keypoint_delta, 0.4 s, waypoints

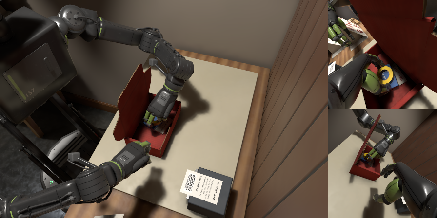R -109 765 351, 15 97 21, 57 -26 78, 60, tips 15 9 124, 23 85 126, 6 84 125, -10 40 66, -22 39 59. L -60 836 563, -13 99 9, 57 0 82, 51, tips 15 -14 124, 24 -80 126, 6 -80 125, -10 -42 56, -22 -42 51. Base. Camera 895, -3 81 58, 100 3 0

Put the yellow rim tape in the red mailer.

R501500501501498503496501496i500500500r500500500l500500500 L500500500508499511493499489t500508500i500492500m500492500r500501501l500500502 B500500500
